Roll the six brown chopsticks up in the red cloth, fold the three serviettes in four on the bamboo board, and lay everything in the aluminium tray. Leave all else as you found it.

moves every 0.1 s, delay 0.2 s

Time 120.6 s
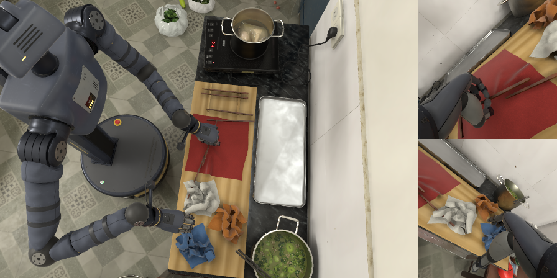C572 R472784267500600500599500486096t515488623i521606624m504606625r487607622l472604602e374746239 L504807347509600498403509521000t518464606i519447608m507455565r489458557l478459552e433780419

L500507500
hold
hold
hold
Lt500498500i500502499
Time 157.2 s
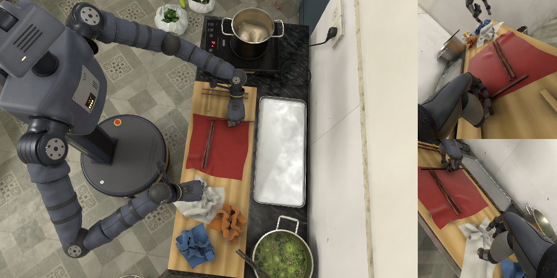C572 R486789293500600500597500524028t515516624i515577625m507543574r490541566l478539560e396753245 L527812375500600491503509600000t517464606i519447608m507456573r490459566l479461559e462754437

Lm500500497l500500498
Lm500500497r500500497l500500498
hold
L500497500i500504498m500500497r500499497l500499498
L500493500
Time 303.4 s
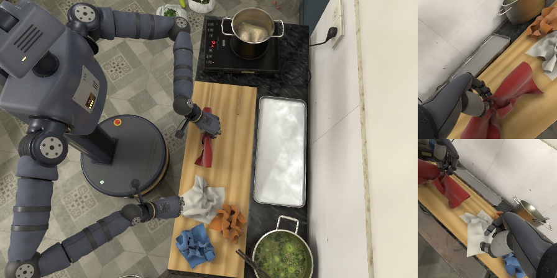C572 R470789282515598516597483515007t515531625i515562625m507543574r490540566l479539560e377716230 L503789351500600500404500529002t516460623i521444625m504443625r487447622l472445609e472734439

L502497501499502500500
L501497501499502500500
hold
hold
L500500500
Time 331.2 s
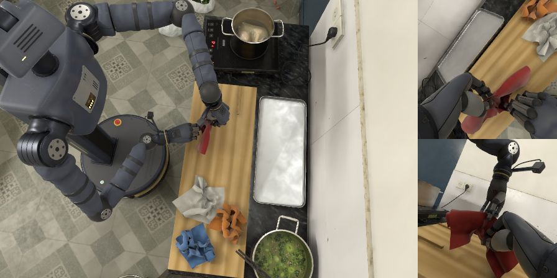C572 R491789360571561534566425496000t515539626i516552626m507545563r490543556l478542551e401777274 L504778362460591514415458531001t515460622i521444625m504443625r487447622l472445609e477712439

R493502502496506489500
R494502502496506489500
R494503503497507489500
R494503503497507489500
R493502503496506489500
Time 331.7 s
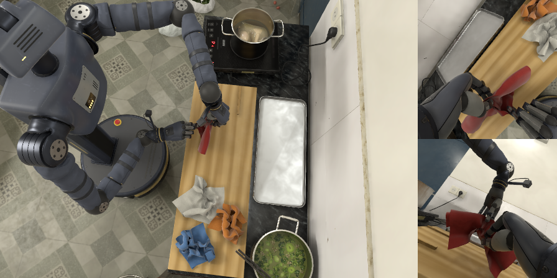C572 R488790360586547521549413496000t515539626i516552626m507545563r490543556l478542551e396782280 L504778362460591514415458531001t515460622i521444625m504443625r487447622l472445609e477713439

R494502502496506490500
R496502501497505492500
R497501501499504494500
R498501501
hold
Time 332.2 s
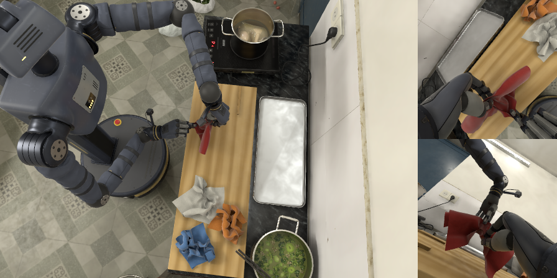C572 R486790361594533509533406497000t515539626i516552626m507545563r490543556l478542551e394784287 L504778362460591514415458531001t515460622i521444625m504443625r487447622l472445609e477713439

R500500500500500500500
hold
hold
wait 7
R498501500499500499500
R497502501
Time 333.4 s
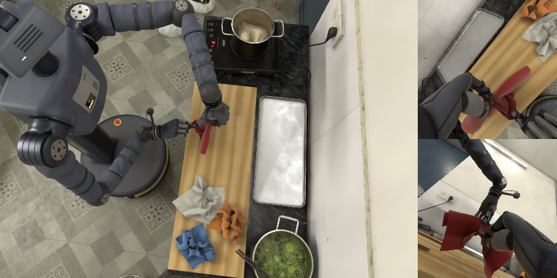C572 R485790361595530507531405496000t515539626i516552626m507545563r490543556l478542551e394785288 L504778362460591514415458531001t515460622i521444625m504443625r487447622l472445609e477713439

R495503501500501499500
R494503502
R493504502500501499500
R493504502499501499500
R493504501499501499500
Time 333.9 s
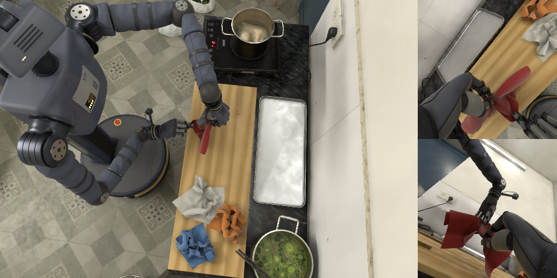C572 R483792362596529506529404496000t515539626i516552626m507545563r490543556l478542551e394785289 L504778362460591514415458531001t515460622i521444625m504443625r487447622l472445609e477713439

R493504501499501499500 Lt500497499i500503499
R494504501500501499500 Ll500501500
R496503501500501499500
R498501501
hold
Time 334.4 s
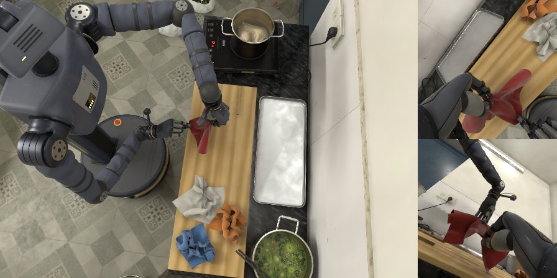C572 R480794362596527504527404497000t515539626i516552626m507545563r490543556l478542551e392786290 L504778362460591514415458531001t516460623i521445624m504443625r487447622l472445609e477713439

hold
hold
hold
hold
hold
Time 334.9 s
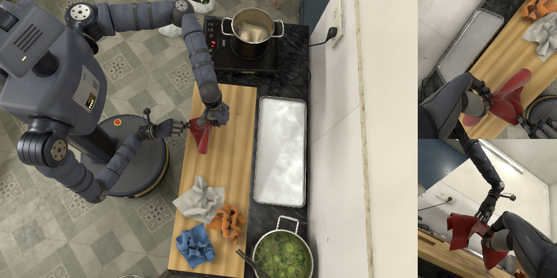C572 R480794363596527504527404497000t515539626i516552626m507545563r490543556l478542551e392786291 L504778362460591514415458531001t516460623i521445624m504443625r487447622l472446609e477713439

hold
hold
hold
hold
hold
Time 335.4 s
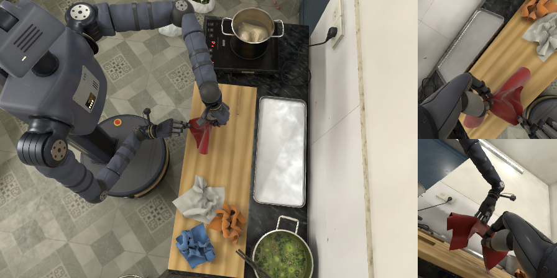C572 R480794363596527504527404497000t515539626i516552626m507545563r490543556l478542551e392786291 L504778362460591514415458531001t516460623i521445624m504443625r487447622l472446609e477713439

hold
hold
hold
hold
hold
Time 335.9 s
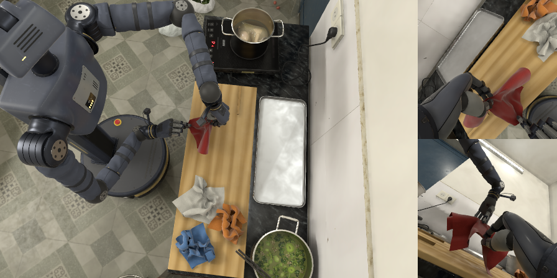C572 R480794363596527504527404497000t515539626i516552626m507545563r490543556l478542551e392786291 L504778362460591514415458531001t516460623i521445624m504443625r487447622l472446609e477713439

hold
hold
hold
hold
hold
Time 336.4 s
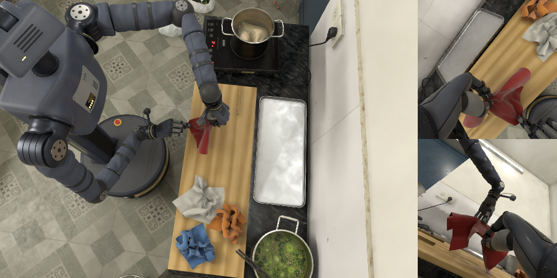C572 R480794363596527504527404497000t515539626i516552626m507545563r490543556l478542551e392786291 L504778362460591514415458531001t516460623i521445624m504443625r487447622l472446609e477713439

hold
hold
hold
hold
hold
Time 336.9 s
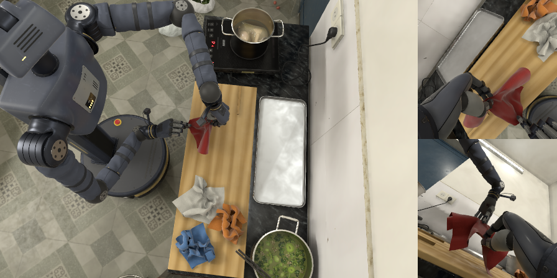C572 R480794363596527504527404497000t515539626i516552626m507545563r490543556l478542551e392786291 L504778362460591514415458531001t516460623i521445624m504443625r487447622l472446609e477713439

hold
hold
hold
hold
hold
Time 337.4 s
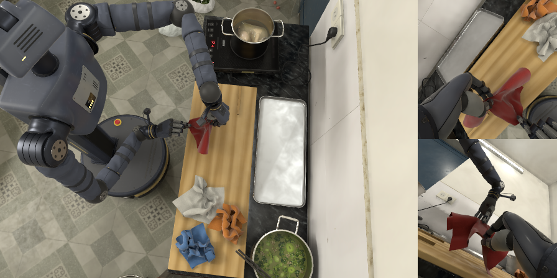C572 R480794363596527504527404497000t515539626i516552626m507545563r490543556l478542551e392786291 L504778362460591514415458531001t516460623i521445624m504443625r487447622l472446609e477713439

hold
hold
hold
hold
hold
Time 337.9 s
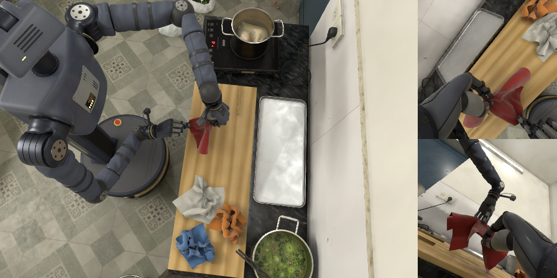C572 R480794363596527504527404497000t515539626i516552626m507545563r490543556l478542551e392786291 L504778362460591514415458531001t516460623i521445624m504443625r487447622l472446609e477713439

hold
hold
hold
hold
hold
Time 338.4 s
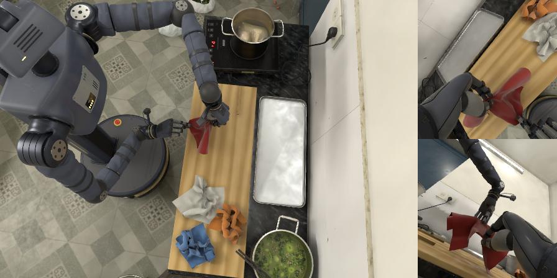C572 R480794363596527504527404497000t515539626i516552626m507545563r490543556l478542551e392786291 L504778362460591514415458531001t516460623i521445624m504443625r487447622l472446609e477713439

hold
hold
hold
hold
hold
hold
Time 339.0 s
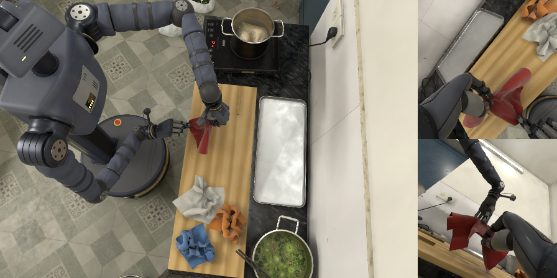C572 R480794363596527504527404497000t515539626i516552626m507545563r490543556l478542551e392786291 L504778362460591514415458531001t516460623i521445624m504443625r487447622l472446609e477713439

hold
R501500500t501515495i502488496 L500498500t500495499m500501500
R504499500500500499500t501516494i502487495 L500496500t500494498i499503499
R506499500499501498500 L500494500i499504499m500502499r500501500
R508498499499501497500t502517494 L500493500t501494498
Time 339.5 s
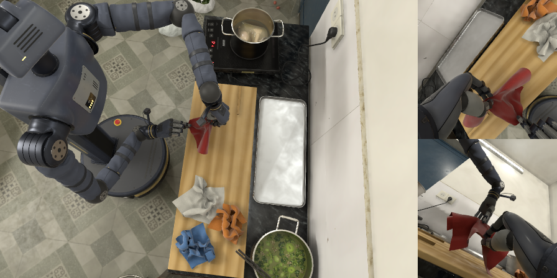C572 R480794362596527504527404497000t515539626i516552626m507545563r490543556l478542551e392786291 L504778362460591514415458531001t516460623i521445624m504443625r487447622l472446609e477712439

R509498499500501497500 L500492500
R509498500500501497500 L500492500
R508499500499501497500 L500492500
R508498500 L500492500
R509498499500501498500 L500492500
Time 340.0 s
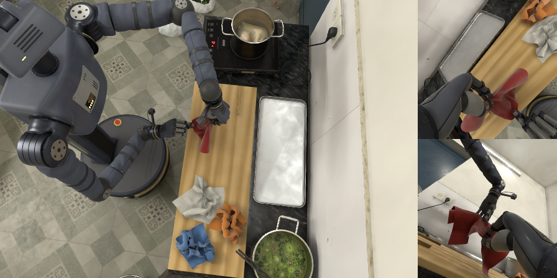C572 R484793362597522502522403497000t514540625i516553626m507545563r490543556l478542551e395786293 L504774362460591514415458531000t515459623i520445625m504443624r487448622l472446609e477711439

R509498499500501497500 L499492500
R507499500 L500493500
R505499500499500498500 L500496500
L500498500
R500500500500500500500
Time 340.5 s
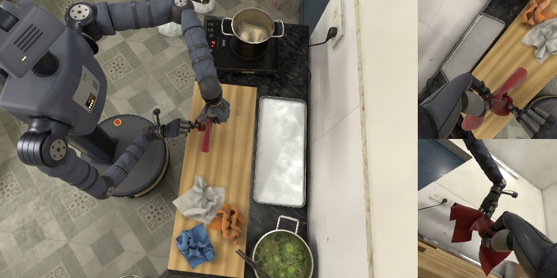C572 R489792362598518501518402498000t514540625i516553626m507545563r490543556l478542551e399786295 L504770362460591514415458531000t515459623i520445625m504443624r487448622l472446609e477709440

hold
hold
hold
Rt502516495
Rt501509497i501493497m500499503r500499502l500499501
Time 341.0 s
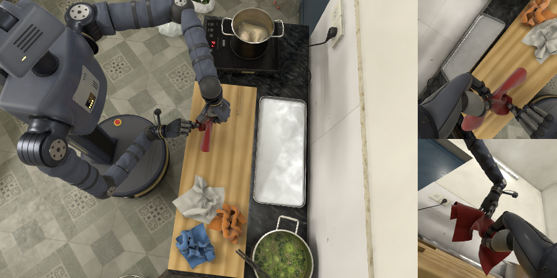C572 R489792362599517500517401498000t514540625i516553626m507545563r490543556l478542551e399786295 L504769362460591514415458531000t515459623i520445625m504443624r487448622l472446609e477709440

Rt501497498i500504499m500499506r500499504l501498505
Rt501490499i499512500m500499510r500498508l501499505
Rt501488499i499511499l500499504
Rt500491500i499509500m500500505r500500504
Ri500503500r500500502l500500502
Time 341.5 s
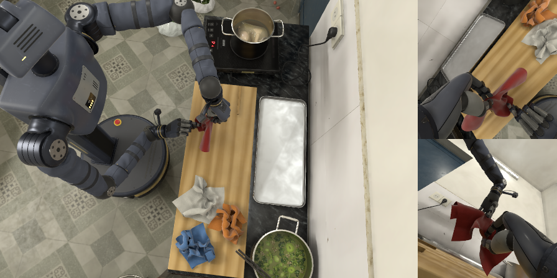C572 R489792362599517500517401498000t515538624i516556625m507544569r490541560l479540555e399786295 L504769362460591514415458531000t515459623i520445625m504443624r487448622l472446609e477709440

Rr500500502
hold
Rl500500501
Rt500501500i499499500
hold
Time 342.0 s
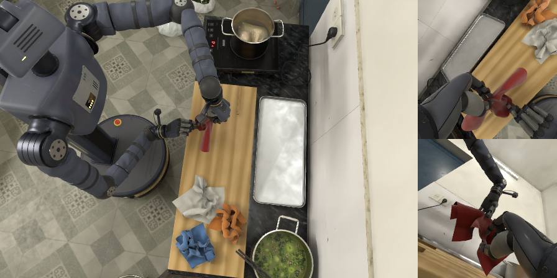C572 R489792362599517500517401498011t515529624i516565625m507544574r490540566l478540558e399786295 L504769362460591514415458531000t515459623i520445625m504443624r487448622l472446609e477709440

Rl501499501
hold
hold
hold
R497499502500500502500
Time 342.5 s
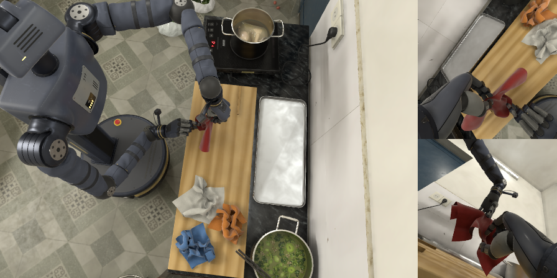C572 R489792362599517500517401498009t515530624i515564625m507544574r490540566l479539559e399786295 L504769362460591514415458531000t515459623i520445625m504443624r487448622l472446609e477709440

R494499503501499505500
R490499504502498508500
R488499505502498510500
R487500506502498511500
R487499507502498511500
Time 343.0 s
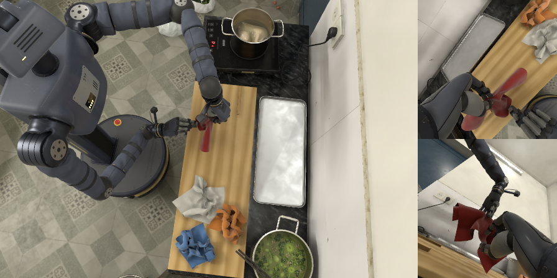C572 R486792364597526503526403497009t515530624i515564625m507544574r490540566l479539559e396786294 L504769362460591514415458531000t515459623i520445625m504443624r487448622l472446609e477709440

R487499507502498512500
R488500506502498511500
R490500505501498509500
R492500504501499506500
R496499502501499503500
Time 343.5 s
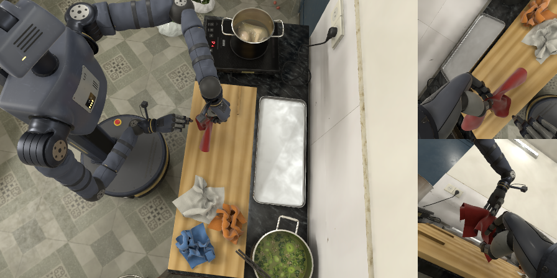C572 R479793367589545507545411495009t515530624i515564625m507544574r490540566l479539559e389787293 L504769362460591514415458531000t515459623i520445625m504443624r487448622l472446609e477709440

hold
hold
hold
hold
hold
hold
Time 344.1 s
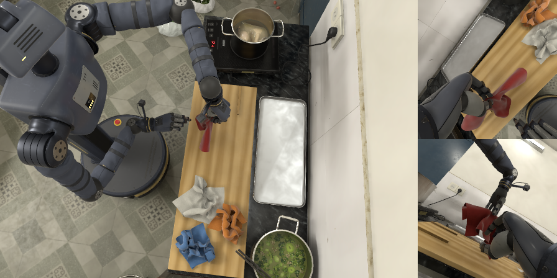C572 R478793368587549509549413495009t515530624i515564625m507544574r490540566l479539559e387787293 L504769362460591514415458531000t515459623i520445625m504443624r487448622l472446609e477709440

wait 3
R497500492500499502500e500497489
R493499483500498504500
R490499473500496505500
R487499467500495506500
R486498464500494507500
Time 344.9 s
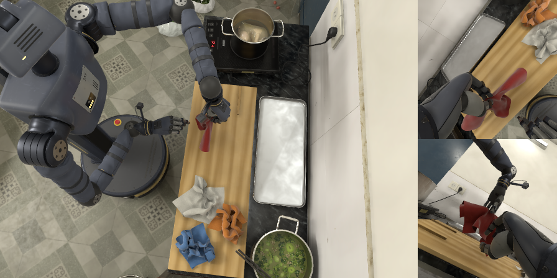C572 R476793365585551510552415496009t515530624i515564625m507544574r490540566l479539559e386786288 L504769362460591514415458531000t515459623i520445625m504443624r487448622l472446609e477709440

R486497464500494507500
R486498464500494507500e491473455
R487498464500494507500e493469456 Le500496500
R490499464500495507500e493466458
R492499463499495507500
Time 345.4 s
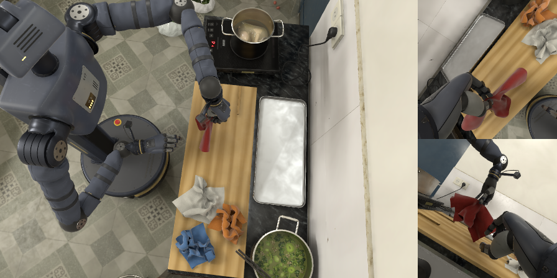C572 R468792344575563520564423503009t515530624i515564625m507544574r490540566l479539559e379775265 L504770362460591514415458531000t515459623i520445625m504443624r487448622l472446609e477709440

R495499462499495506500 L499499501500504500500
R498500462498495507500 L498499502500508500500
R498501462498495507500 L497500503500512500500
R498500462498495507500 L497500504500515500500
R498500462498496507500 L496499504500517500500
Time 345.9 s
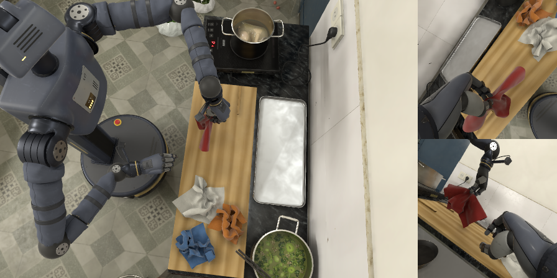C572 R465792324564572525572432511009t515530624i515564625m507544574r490540566l479539559e376754244 L504769362462591517418458538000t515459623i520445625m504443624r487448622l472446609e477708440

R498500462498496507500 L496499505500518500500
R498501461498495507500 L496500505500517500500
R499500463498495507500 L496500505500517500500
R499500470498496505500 L496500504500517500500
R499500478499498504500 L496499505500517500500
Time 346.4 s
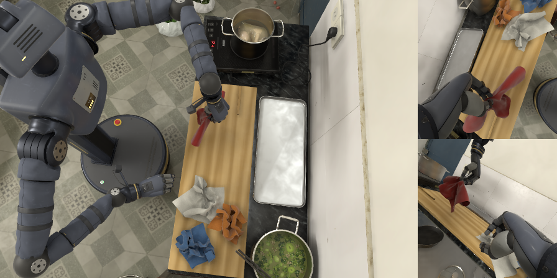C572 R463793303552581527579443520009t515530624i515564625m507544574r490540566l479539559e373731233 L502769365469591529434458562000t515459623i520445625m504443624r487448622l472446609e476709443

R499501488 L496499505500517500500e499499504
L496499505500517500500e499499504
L496500505500517500500e499499504
L495500505500518500500
R500500500500499500500 L496499505500518500500
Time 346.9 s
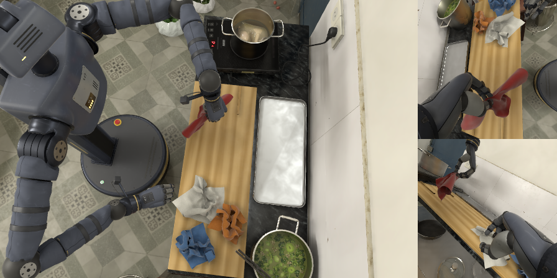C572 R462793295547584528582447523009t515530624i515564625m507544574r490540566l479539559e372721231 L500769368480591537457458580000t516459623i520445625m504443624r487448622l472446609e476709445

L495499505500517501500
L494500506500517500500
L493500506500517500500
L491500506500517500500
L489500507500517500500
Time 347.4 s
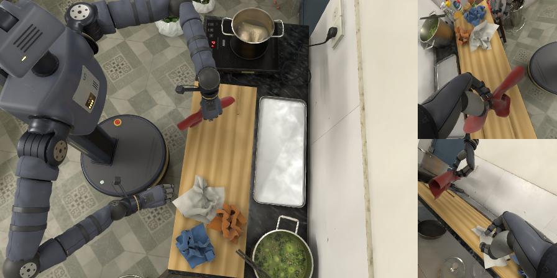C572 R462793295547584528581447523009t515530624i515564625m507544574r490540566l479539559e372721231 L498769371493591542485458590000t516459623i520445625m504443624r487448622l472446609e475710448

L488501507500517500500
L489501507500517501500
L489500507500517501500e498498506
L489500507500517500500
L488500507500517500500
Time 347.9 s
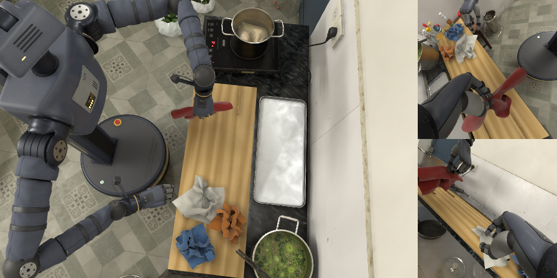C572 R462793295547584528581447523009t515530624i515564625m507544574r490540566l479539559e372721231 L493769374505591542512458590000t516459623i520445625m504443624r487448622l472446609e474711451

L488501507500517500500
L489501507500517500500
L489501508500517500500
L489500508500517500500
L489500507501517500500
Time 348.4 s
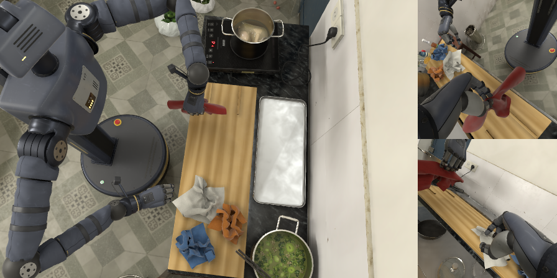C572 R462793295547584528581447523009t515530624i515564625m507544574r490540566l479539559e372721231 L488770378519591537540458582000t516459623i520445625m504443624r487448622l472446609e472711454

L489500507501517500500
L489501508500517501500
L489501508500517501500e498496505
L488501507500517500500e498496505
L488501506500517500500
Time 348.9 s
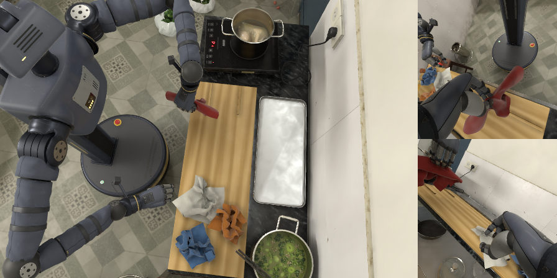C572 R462793295547584528581447523009t515530624i515564625m507544574r490540566l479539559e372721231 L482770382530591529566458562000t516459623i520445625m504443624r487448622l472446609e471712457

L488502506500517500500
L488502506500517500500
L487502506501517500500
L487502506501517500500
L488502506500517500500
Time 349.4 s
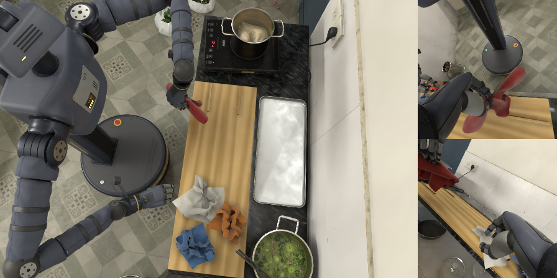C572 R462793295547584528581447523009t515530624i515564625m507544574r490540566l479539559e372721231 L475771385538591517582458538000t516459623i520445625m504443624r487448622l472446609e470712460

L488502506500517500500
L488502506500517501500
L488502506500517501500
L488502506500518500500
L488502506500517500500
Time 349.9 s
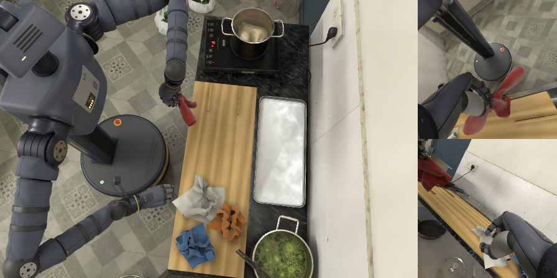C572 R462793295547584528581447523009t515530624i515564625m507544574r490540566l479539559e372721231 L470772387542591506590458512000t516459623i520445625m504443624r487448622l472446609e469712462

L488502506500517500500e499496502
L489502507500517500500e498498503
L489502506500517500500e498500504
L491501505500513500500
L493501504501509500500
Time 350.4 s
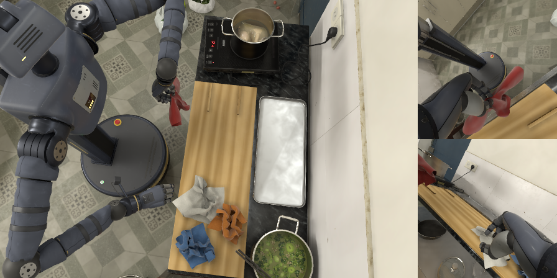C572 R462793295547584528581447523009t515530624i515564625m507544574r490540566l479539559e372721231 L463773390541591492589458483000t516459623i520445625m504443624r487448622l472446609e468712464

L497501502501505500500
L499500500
hold
hold
hold
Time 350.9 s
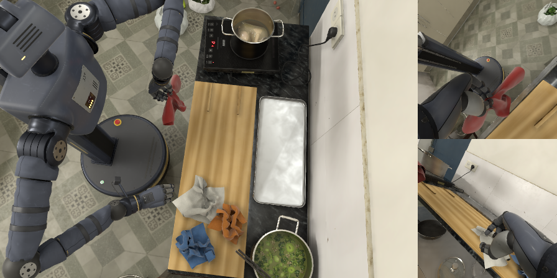C572 R462793295547584528581447523009t515530624i515564625m507544574r490540566l479539559e372721231 L460774392540591486585458469000t516459623i520445625m504443624r487448622l472446609e467712464

hold
hold
hold
hold
hold
